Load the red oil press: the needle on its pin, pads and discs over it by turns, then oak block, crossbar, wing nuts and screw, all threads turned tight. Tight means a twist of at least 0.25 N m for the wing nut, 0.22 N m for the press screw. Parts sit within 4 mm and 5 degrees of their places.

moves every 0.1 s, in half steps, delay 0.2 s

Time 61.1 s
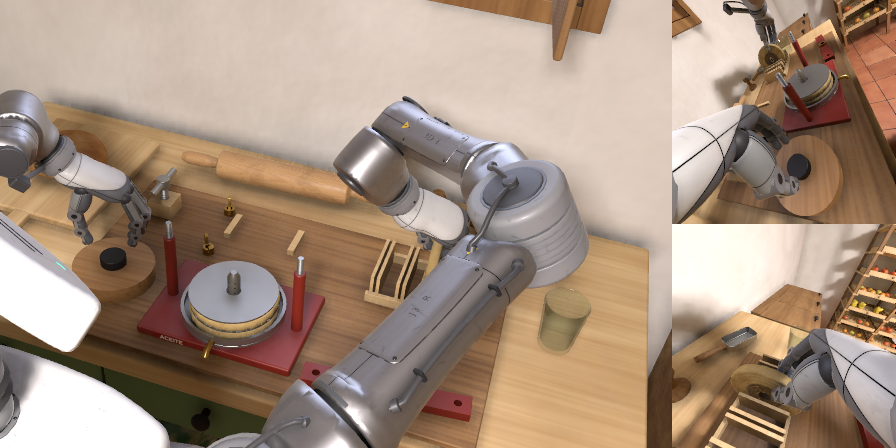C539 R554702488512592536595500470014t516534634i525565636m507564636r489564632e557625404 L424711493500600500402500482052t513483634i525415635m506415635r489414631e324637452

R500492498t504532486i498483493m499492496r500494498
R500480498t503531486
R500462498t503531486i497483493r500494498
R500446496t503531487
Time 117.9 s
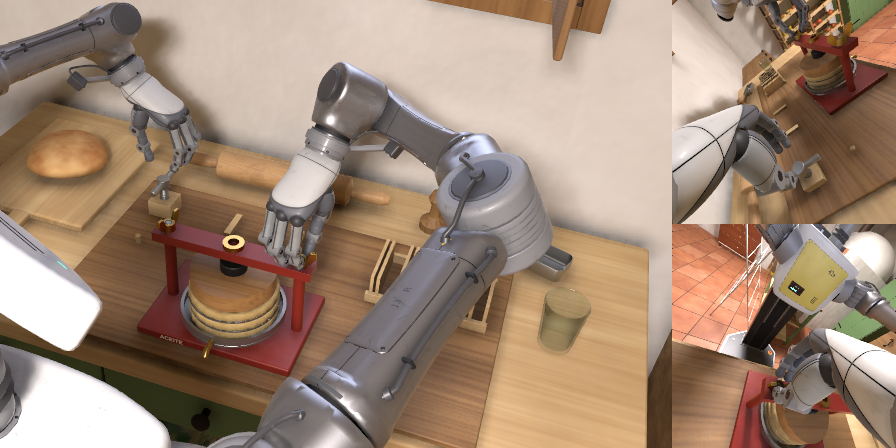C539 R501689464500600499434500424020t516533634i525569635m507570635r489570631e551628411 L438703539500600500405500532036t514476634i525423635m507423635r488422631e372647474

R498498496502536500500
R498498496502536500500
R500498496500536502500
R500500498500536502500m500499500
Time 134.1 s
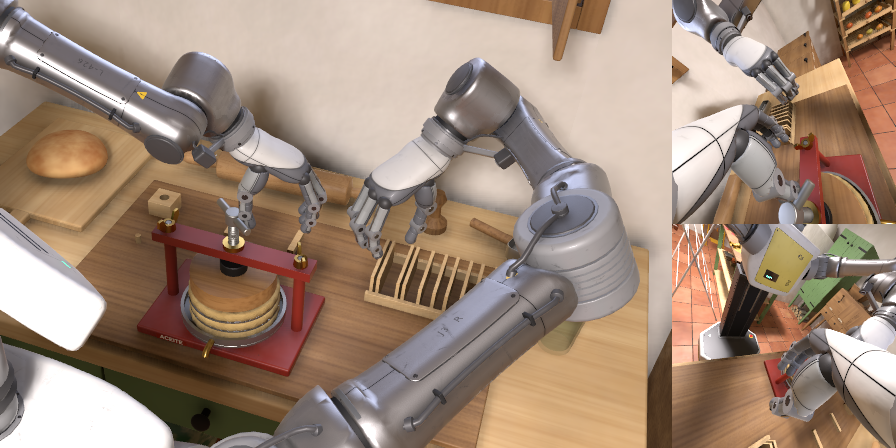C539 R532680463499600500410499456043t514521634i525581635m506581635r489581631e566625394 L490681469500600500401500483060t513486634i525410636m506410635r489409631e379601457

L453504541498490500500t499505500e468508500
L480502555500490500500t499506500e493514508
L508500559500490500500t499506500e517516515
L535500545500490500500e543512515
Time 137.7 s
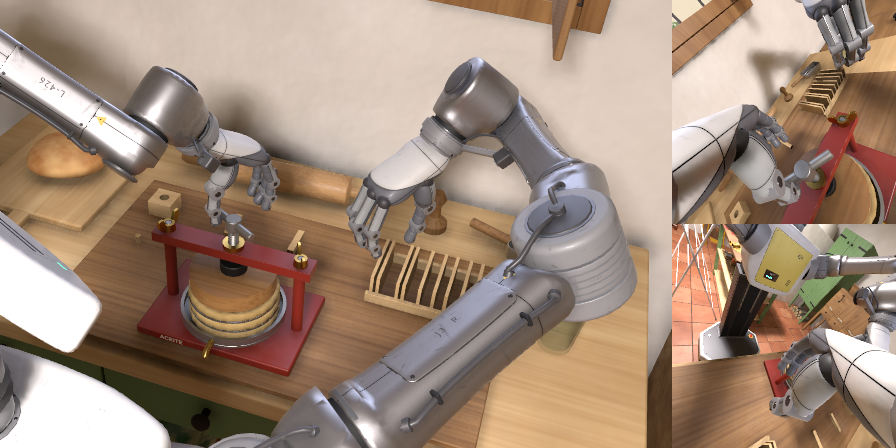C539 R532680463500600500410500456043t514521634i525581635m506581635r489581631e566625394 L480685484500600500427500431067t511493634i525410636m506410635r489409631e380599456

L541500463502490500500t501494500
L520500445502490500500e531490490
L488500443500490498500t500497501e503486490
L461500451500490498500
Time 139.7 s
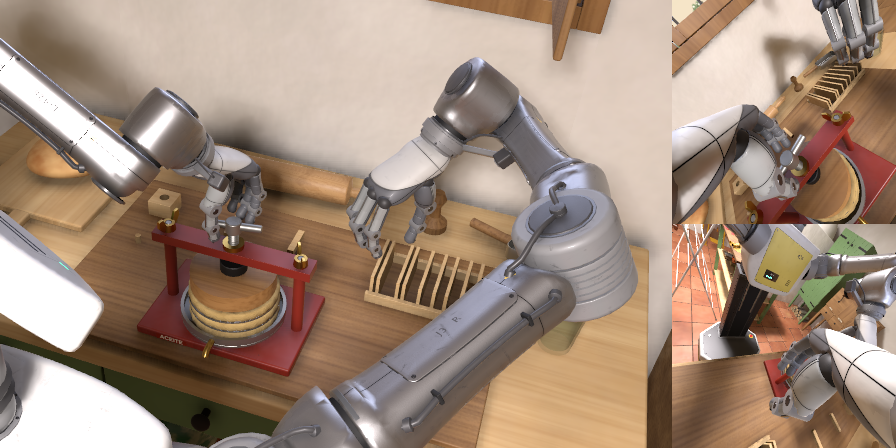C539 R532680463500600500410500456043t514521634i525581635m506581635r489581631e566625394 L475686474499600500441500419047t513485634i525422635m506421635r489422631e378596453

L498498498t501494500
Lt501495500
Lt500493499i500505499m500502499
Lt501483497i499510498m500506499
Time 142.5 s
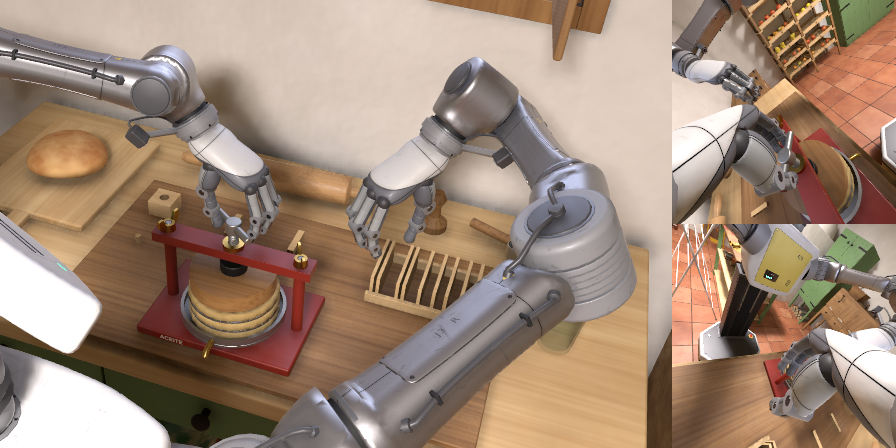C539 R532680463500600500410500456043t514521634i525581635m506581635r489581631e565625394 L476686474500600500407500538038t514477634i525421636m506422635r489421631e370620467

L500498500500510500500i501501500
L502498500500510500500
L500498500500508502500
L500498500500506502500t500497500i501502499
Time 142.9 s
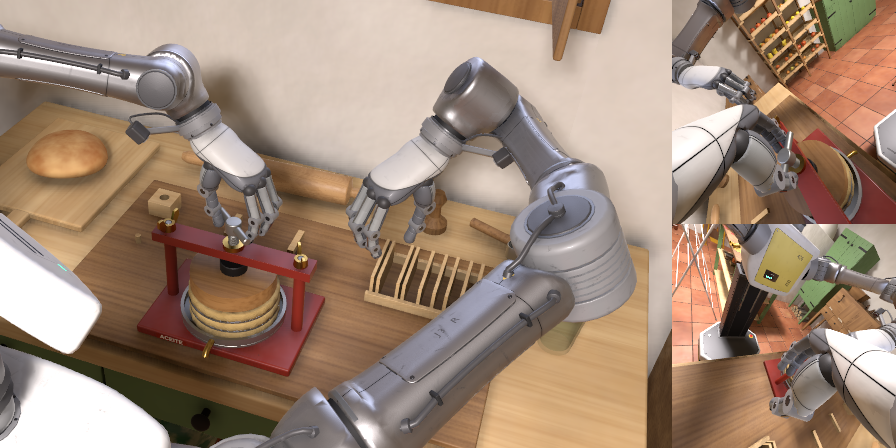C539 R532680463500600500410500456043t514521634i525581635m506581635r489581631e566625394 L476686474501600500410500544039t514477634i524422636m506422635r489421631e370623468

hold
L500498500500506500500e512502503
L500498500500508500500e514506505
L502498498500512500500i500503500
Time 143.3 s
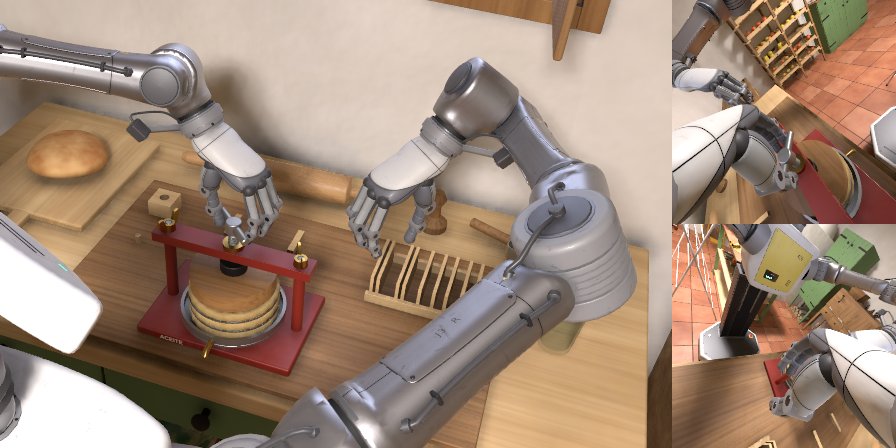C539 R532680463500600500410500456043t514521634i525581635m506581635r489581631e566625394 L476686474500600500412500547038t514477634i525422635m506422635r489421631e371623468

L502498498500514502500
L502498500500514502500
L502498500500512500500i501503500
Lt501496500
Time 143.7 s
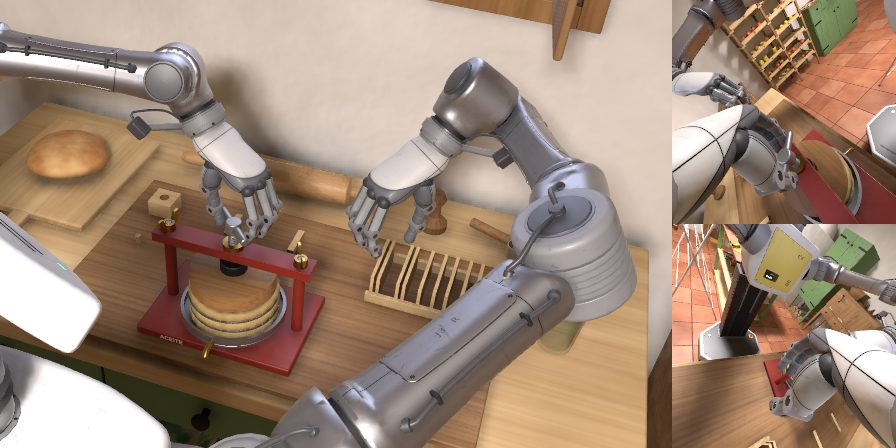C539 R532680463500600500410500456043t514521634i525581635m506581635r489581631e566625394 L476686474500600500415500553039t514477634i524421635m506422635r489421631e373624469

Li502504500
L500500498500500500500
Lt501496499i503505499
Li503505499
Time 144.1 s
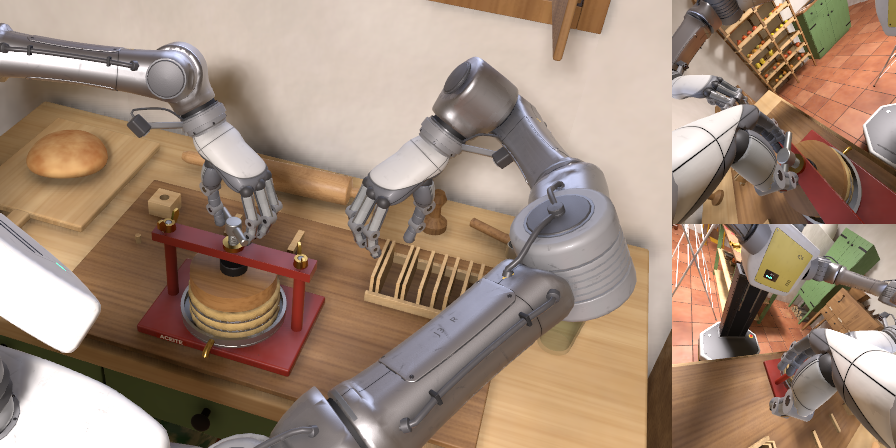C539 R532680463500600500410500456043t514521634i525581635m506581635r489581631e565625394 L476686474500600500416500554039t514477635i523421636m506422635r489421631e372624469

hold
Li502505499
L498498498500500500500t501495499
hold
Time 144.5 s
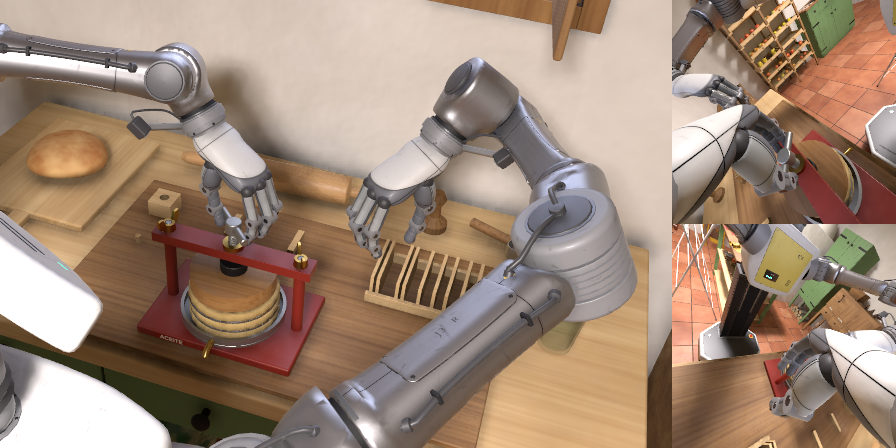C539 R532680463500600500410500456043t514521634i525581635m506581635r489581631e566625394 L476686474501600500415500552039t514477634i525422635m506422635r489421631e372624469

hold
hold
L500498498500494502500t501497500i502504500m500499500r500499500
L498498498500480502500t500501500i502500500m500495500r500495500
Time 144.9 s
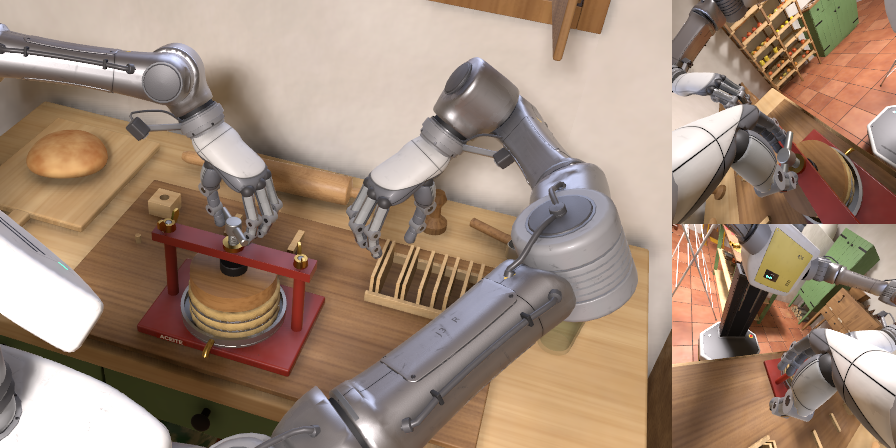C539 R532680463500600500410500456043t514521634i525581635m506581635r489581631e566625394 L476686474501600500414501551038t514477634i525422635m506422635r489421631e371624469

L498498496500484500500t499505500i501495500m500492500r500492500
L498498496500494500500t499507500i501493500
L498490498t499506500i499493500
L496480500i498496500
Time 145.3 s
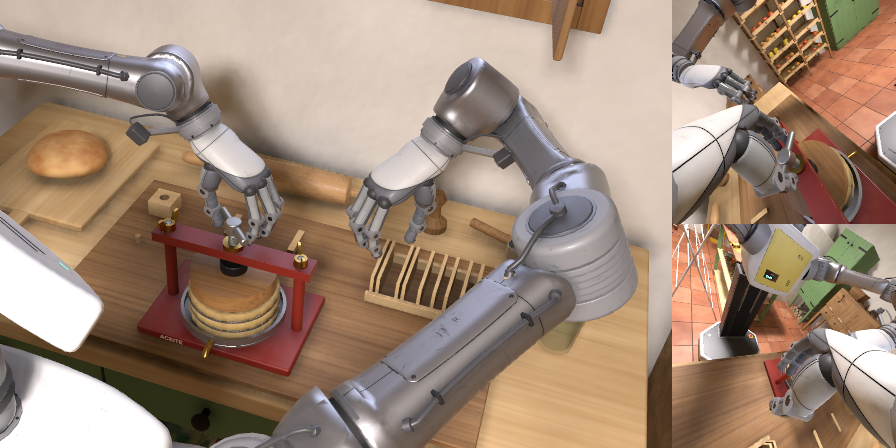C539 R532680463500600500410500456043t514521634i525581635m506581635r489581631e566625394 L476686474500600500409500541048t513481634i527418635m506415636r489414631e370622467

L488466503e496490496
L477456506t500501500e488488493
L459450513e473490490
L440450524e459496489
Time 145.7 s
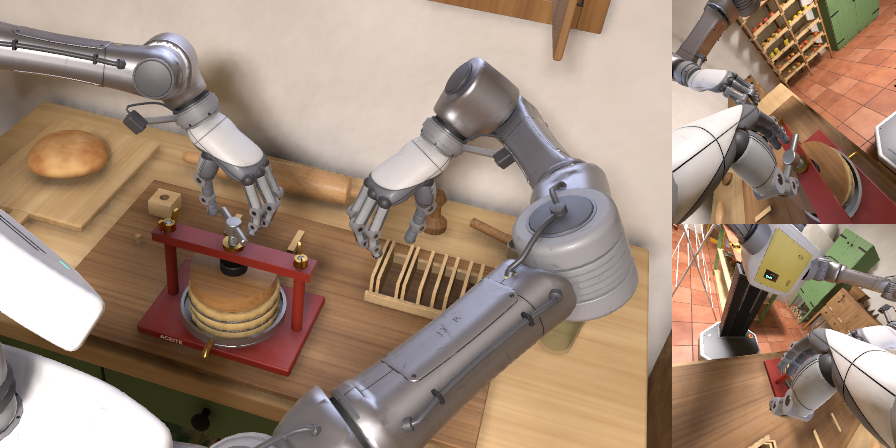C539 R532680463500600500410500456043t514521634i525581635m506581635r489581631e566625394 L474680475500600500409500541054t513484634i525414635m506414636r489413631e368619466

L428450531e451498486
L419454534e449500486
L423458532e455502487
L434466527e467502490
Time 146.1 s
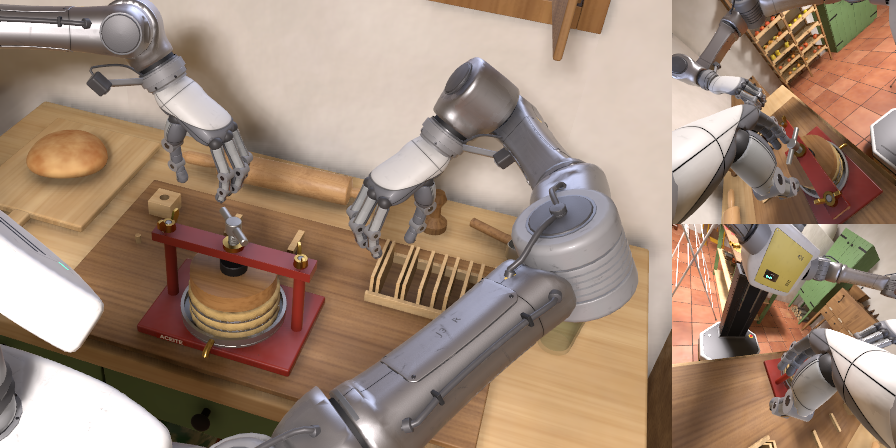C539 R532680463500600500410500456043t514521634i525581635m506581635r489581631e566625394 L457668482501600500409501541054t513484634i525414635m506414636r489413631e356618462

L455476517
L473484510
L488492505
L496498500
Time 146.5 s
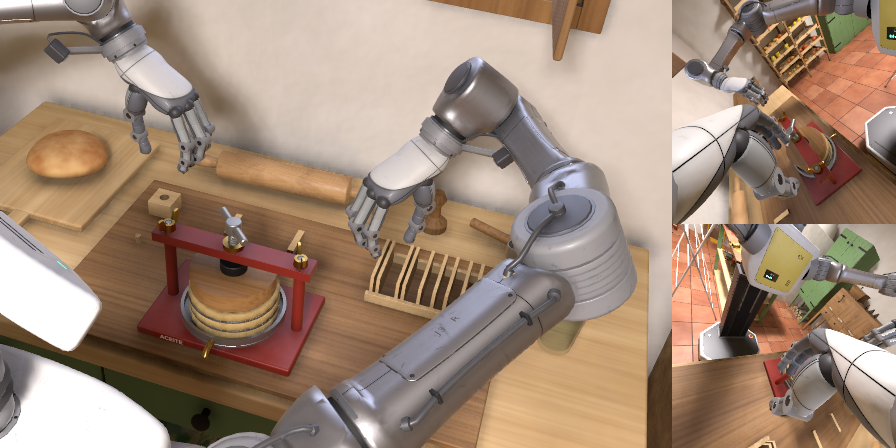C539 R532680463500600500410500456043t514521634i525581635m506581635r489581631e566625394 L449664486501600500409501541054t513484634i525414635m506414636r489413631e349618460

hold
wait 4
L500498496
hold
hold
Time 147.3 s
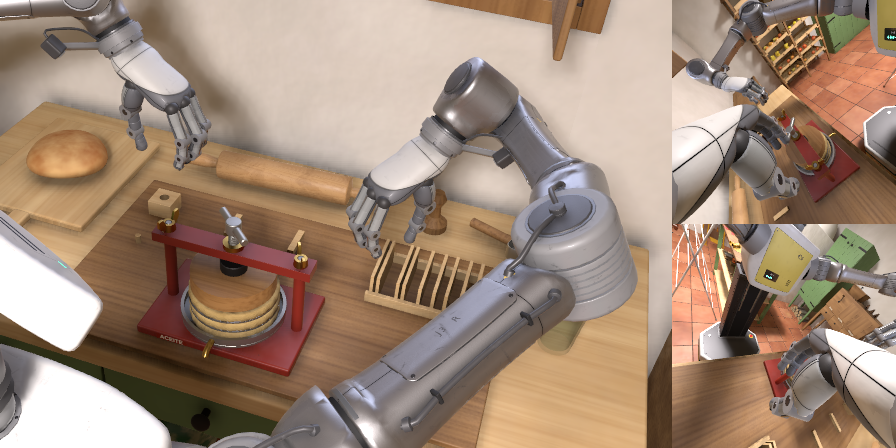C539 R532680463500600500410500456043t514521634i525581635m506581635r489581631e566625394 L448664486500600500409500541054t513484634i525414635m506414636r489413631e349618460

hold
hold
hold
hold
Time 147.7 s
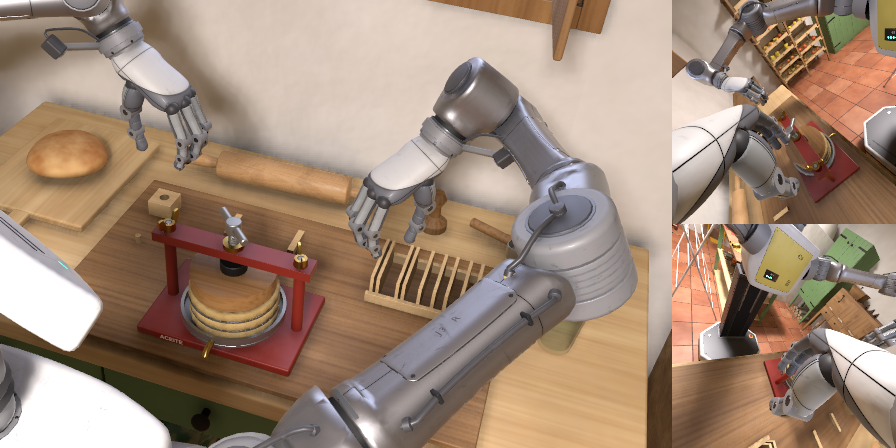C539 R532680463500600500410500456043t514521634i525581635m506581635r489581631e566625394 L449664486500600500409500541054t513484634i525414635m506414636r489413631e350617460

hold
hold
hold
hold
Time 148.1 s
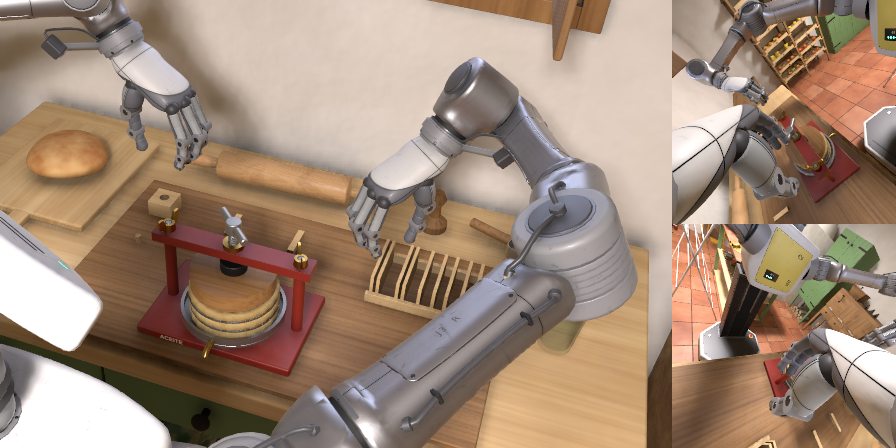C539 R532680463500600500410500456043t514521634i525581635m506581635r489581631e566625394 L449664486500600500409500541054t513484634i525414635m506414636r489413631e350617460

done
